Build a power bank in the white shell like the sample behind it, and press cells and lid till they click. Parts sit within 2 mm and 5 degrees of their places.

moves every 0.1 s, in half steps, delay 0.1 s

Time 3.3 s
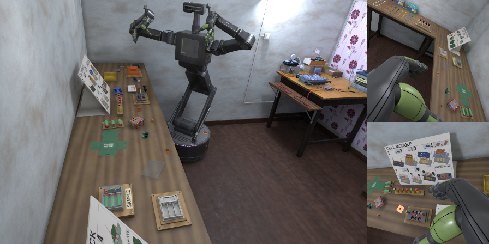C531 R439593690538557427408532477096t515488623i521606624m504606625r487607622l472604602e408599786 L536573632427548452441490580096t515512623i521394624m504394625r487393622l472396602e622582670

B520531494
B521533493
B523536492
B525539491
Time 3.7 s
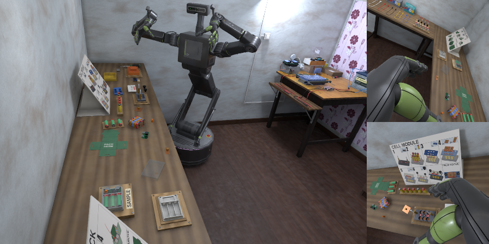C531 R445594677536557426407532479096t515488623i521606624m504606625r487607622l472604602e416599775 L540573617426548453442490581096t515512623i521394624m504394625r487393622l472396602e627582655

B526541491
B527542491
B529544490
B531548489
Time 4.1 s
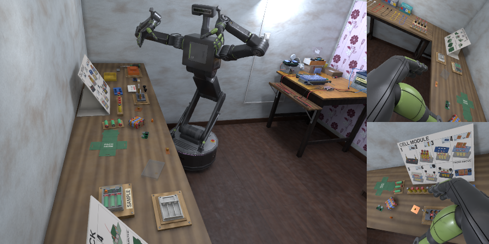C531 R453593661534557425407532482096t515488623i521606624m504606625r487607622l472604602e426599759 L546573598425548455445490583096t515512623i521394624m504394625r487393622l472396602e634582634

B532549489
B533551489
B534552489
B535554488
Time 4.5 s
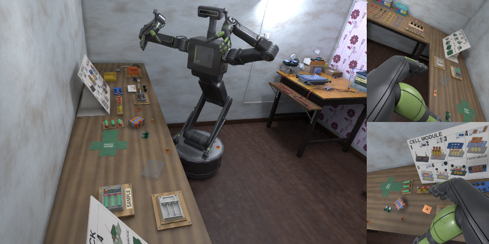C531 R460594640532557424406532485096t515488623i521606624m504606625r487607622l472604602e437599740 L552573574423548458448490585096t515512623i521394624m504394625r487393622l472396602e641582607

B537556487
B538558487
B538559487
B538560487
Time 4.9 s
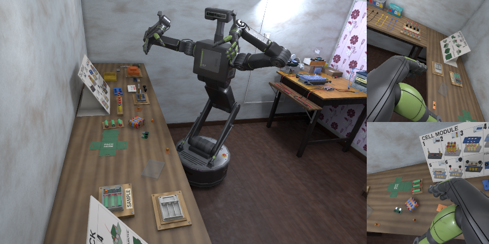C531 R470594613528557423406532489096t515488623i521606624m504606625r487607622l472604602e452599711 L558573544421548461451490587096t515512623i521394624m504394625r487393622l472396602e649582569

B539560487
B540561487
B541562486
B541562486
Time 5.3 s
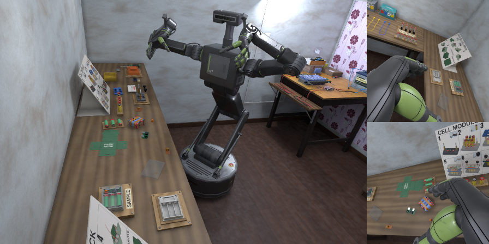C531 R477593591525557422405532492096t515488623i521606624m504606625r487607622l472604602e461599693 L563573518420548464455490589096t515512623i521394624m504394625r487393622l472396602e654582544

B541563486
B541563486
B541563486
B541563486
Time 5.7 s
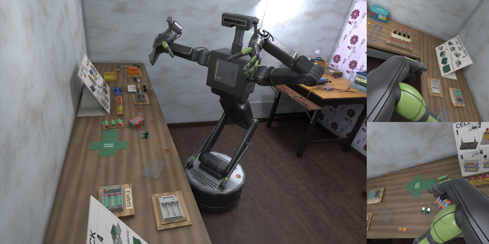C531 R484593564522557421405532497096t515488623i521606624m504606625r487607622l472604602e472599666 L566573487418548468459490590096t515512623i521394624m504394625r487393622l472396602e658582510

B541563486
B541563486
B541563486
B541562486
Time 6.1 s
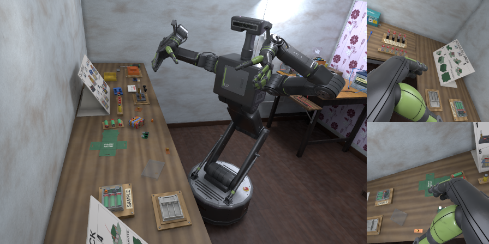C531 R490593537519557420405532501096t515488623i521606624m504606625r487607622l472604602e483599640 L569573457417548471462490592096t515512623i521394624m504394625r487393622l472396602e662582475

B539560487
B539560487
B538559487
B538558487
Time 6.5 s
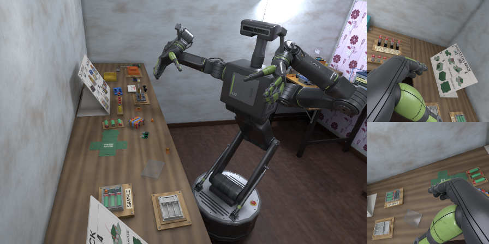C531 R494593510515557419405532504096t515488623i521606624m504606625r487607622l472604602e491599613 L570573427416548475466490594096t515512623i521394624m504394625r487393622l472396602e664582441

B537556488
B536555488
B534553488
B533551489
